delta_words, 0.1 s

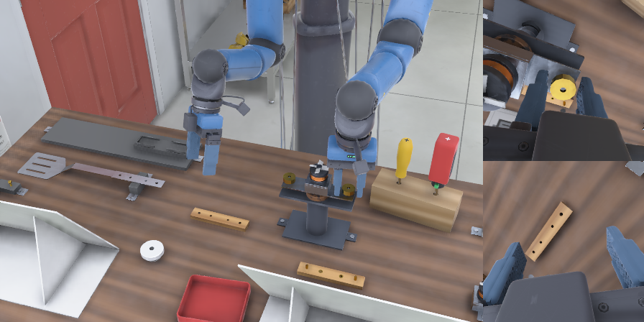R -139 877 1064, -16 93 -34, -43 24 87, 94. L 182 861 936, 0 100 0, 99 0 -16, 35. Base. Camera 1009, -3 64 77, 100 5 0

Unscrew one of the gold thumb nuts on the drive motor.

R right 0 L up 1 cw 2 B500500500
